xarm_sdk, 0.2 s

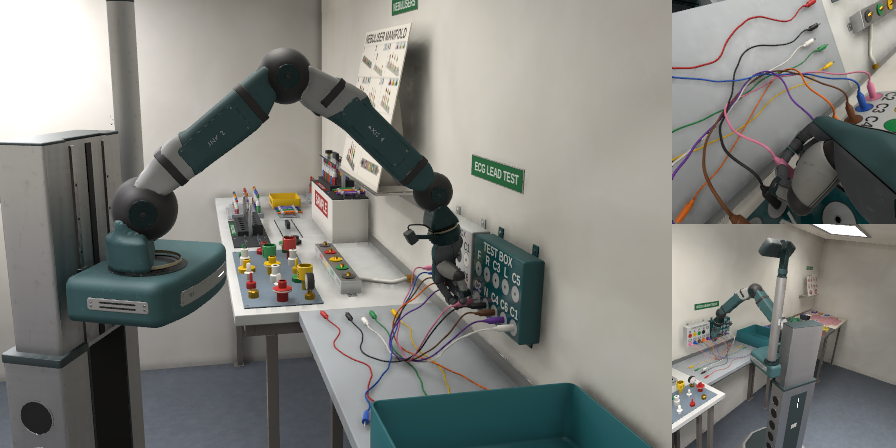R 620 213 122, 55 -40 -73, -28 74 -62, 0, tips 18 36 106, 18 56 109, 6 45 63. Base. Camera 652 -1091 575, -21 95 -22, 98 22 0
arm.set_servo_cartesian([619.9, 212.7, 122.2, -139.8, 17.4, -145.4])
arm.set_gripper_position(0)
arm.move_thumb(17.8, 36.0, 105.8)
arm.move_index(18.4, 55.8, 108.9)
arm.move_middle(6.4, 44.8, 62.7)
base.move(0.0, 0.0, 0.0)

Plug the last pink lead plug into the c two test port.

arm.set_servo_cartesian([620.9, 215.7, 124.6, -140.0, 18.3, -146.2])
arm.set_gripper_position(3)
arm.move_thumb(20.9, 53.7, 95.7)
arm.move_index(22.7, 37.8, 95.7)
arm.move_middle(6.4, 45.4, 61.9)
